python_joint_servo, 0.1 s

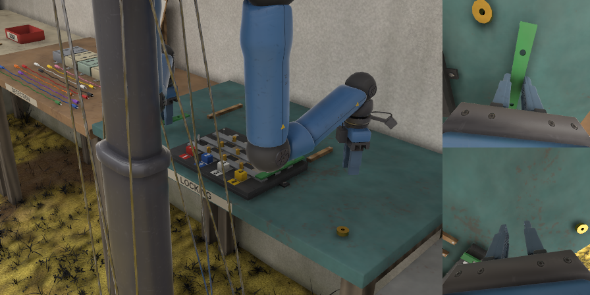R joints 4 -4 115 0 -111 -148, 400 -238 89, 0 0 -100, -60 -80 0, 32. L joints 45 -9 111 0 -102 -46, 294 428 46, 0 1 -100, 3 100 1, 24. Torso joints 787. Base. Camera -710 -920 769, 61 65 -44, 73 -68 0
right.servo_j([0.071, -0.072, 1.999, -0.001, -1.931, -2.576])
right.gripper.move(0.032)
left.servo_j([0.778, -0.153, 1.943, -0.002, -1.783, -0.810])
left.gripper.move(0.024)
torso.move(0.787)
base.move(0.000, 0.000, 0.000)

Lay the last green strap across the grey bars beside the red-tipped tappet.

left.servo_j([0.726, -0.146, 2.029, -0.003, -1.882, -0.755])
left.gripper.move(0.000)
